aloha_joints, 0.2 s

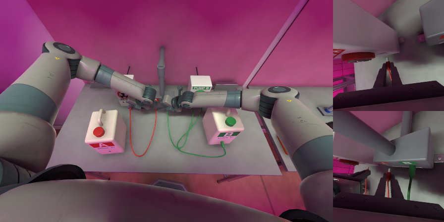R joints 70 15 -108 88 61 -20 85, 596 160 55, 18 72 -68, 10 -70 -71, 14. L joints 83 30 -125 105 55 -91 91, 570 322 56, 20 59 -78, 13 -81 -57, 14. Torso joints 855. Base. Camera 128 13 728, 56 10 -82, 17 -99 0
[1.443, 0.532, -2.176, 1.829, 0.962, -1.581, 1.587, 0.11, 1.220, 0.261, -1.892, 1.529, 1.066, -0.340, 1.487, 0.11, 0.855, 0.000, 0.000, 0.000]

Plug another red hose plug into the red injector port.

[1.442, 0.531, -2.175, 1.824, 0.963, -1.580, 1.584, 0.00, 1.221, 0.264, -1.894, 1.530, 1.069, -0.338, 1.484, 0.00, 0.855, 0.000, 0.000, 0.000]
